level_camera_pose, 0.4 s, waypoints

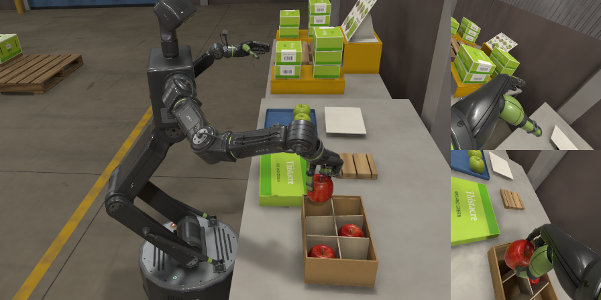R 231 673 965, 1 100 2, 78 -2 62, 40, tips 14 9 124, 15 84 125, 6 45 63, -10 43 56, -22 42 51. L 150 603 1990, 85 22 -48, -52 18 -83, 96, tips 15 12 123, 21 -106 124, 4 -106 125, -13 -107 122, -28 -104 102. Base. Camera 1693, -3 50 87, 100 5 0
R558668491501600502578498562040t500500500i500500500m500500500r500500500l500500500 L537651748585522452448518417096t500500500i500500500m500500500r500500500l500500500 B500500500

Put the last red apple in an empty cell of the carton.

R558672490500600501578499562025t501519498i502481498l501499500
